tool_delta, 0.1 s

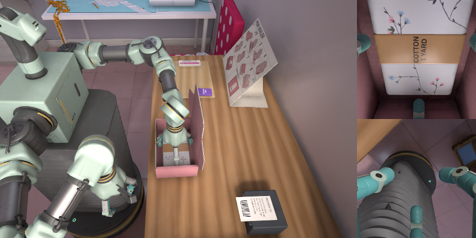R -184 669 275, -1 100 0, -91 0 -41, 64, tips 0 -40 147, 34 20 147, -35 20 146. L -6 761 505, 0 100 0, 83 0 56, 130, tips 0 78 147, 62 -33 148, -62 -31 148. Base. Camera 1586, 1 75 66, 100 -1 0

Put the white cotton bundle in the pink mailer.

R500500500500500500501t500500500i501500500m500500500 L500499457500500500501t500499500i500499500m499498500 B500500500
